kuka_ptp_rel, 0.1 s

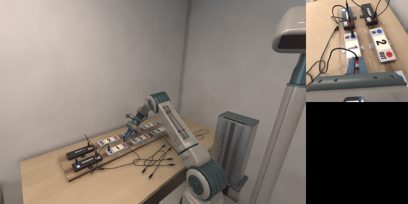R joints 97 53 -14 74 52 74 -126, 43 -619 82, 63 -5 -77, -7 -100 0, 10. Torso joints 514. Base. Camera 504 187 646, -63 -72 -30, -76 65 4

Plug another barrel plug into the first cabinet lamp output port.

PTP_REL {A1 -0.01, A2 0.23, A3 0.08, A4 0.02, A5 0.07, A6 -0.22, A7 -0.13}
GRIP(0.0)
